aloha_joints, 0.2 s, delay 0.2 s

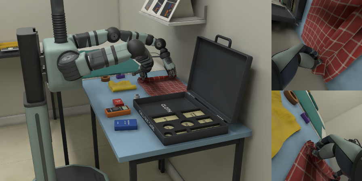R joints 107 13 54 88 2 -12 -90, 518 107 829, 18 27 -95, 4 96 28, 0, tips 13 35 103, 18 47 105, 4 47 105, -10 42 103. L joints 104 -4 -1 34 -32 -46 -59, 687 95 830, 27 27 -92, -11 96 25, 0, tips 14 -35 103, 18 -48 105, 3 -47 105, -11 -44 102. Torso joints 614. Base. Camera -77 -1637 1484, 28 89 -37, 95 -31 -2
[1.821, -0.066, -0.015, 0.589, -0.566, -0.807, -1.031, 0.00, 0.014, -0.035, 0.103, 0.018, -0.048, 0.105, 0.003, -0.047, 0.105, -0.011, -0.044, 0.102, 1.860, 0.225, 0.942, 1.539, 0.037, -0.216, -1.563, 0.00, 0.013, 0.035, 0.103, 0.018, 0.047, 0.105, 0.004, 0.047, 0.105, -0.010, 0.042, 0.103, 0.614, 0.000, 0.000, 0.000]

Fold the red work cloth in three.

[1.822, -0.064, -0.008, 0.593, -0.570, -0.799, -1.028, 0.52, 0.013, -0.009, 0.105, 0.018, -0.070, 0.106, 0.003, -0.067, 0.106, -0.011, -0.071, 0.103, 1.873, 0.220, 0.938, 1.540, 0.051, -0.219, -1.559, 0.55, 0.013, 0.008, 0.105, 0.018, 0.070, 0.106, 0.004, 0.069, 0.106, -0.010, 0.067, 0.103, 0.614, 0.000, 0.000, 0.000]
